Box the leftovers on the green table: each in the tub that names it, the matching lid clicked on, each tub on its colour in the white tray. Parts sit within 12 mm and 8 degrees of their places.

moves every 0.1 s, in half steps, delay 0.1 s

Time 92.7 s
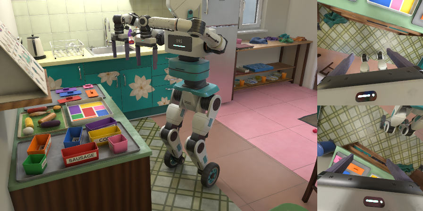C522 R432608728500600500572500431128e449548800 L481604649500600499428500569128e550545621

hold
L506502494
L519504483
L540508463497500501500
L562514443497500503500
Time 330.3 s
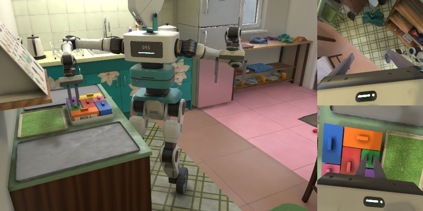C522 R377650612511596475408500461025e353574701 L594616598492597475405500530128e620600668

R518440507
R530428513
R538426516
R534438514
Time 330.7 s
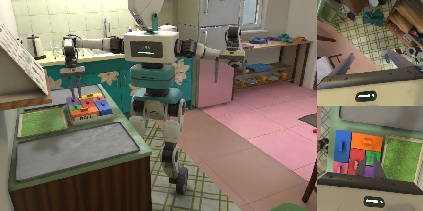C522 R382637614510596475408500461025e354573703 L594616598492597475405500530128e620600668

R524458510
R514478506
hold
hold
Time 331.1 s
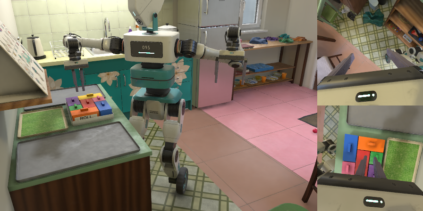C522 R386629616510596475408500461025e354571703 L594616598492597475405500530128e620600668

hold
R500500500
hold
hold
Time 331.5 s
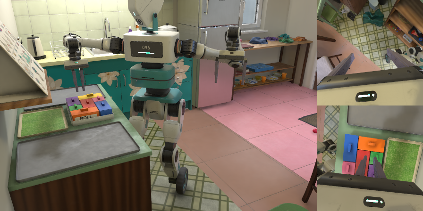C522 R386629616510596475408500461025e354571703 L594616598492597475405500530128e620600668

hold
hold
hold
hold
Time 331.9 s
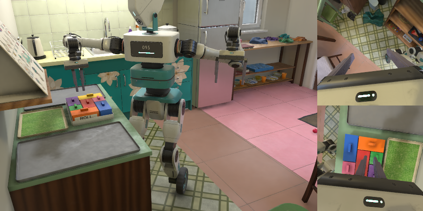C522 R386629616511596475408500461025e354571703 L594616598492597475405500530128e620600668

done
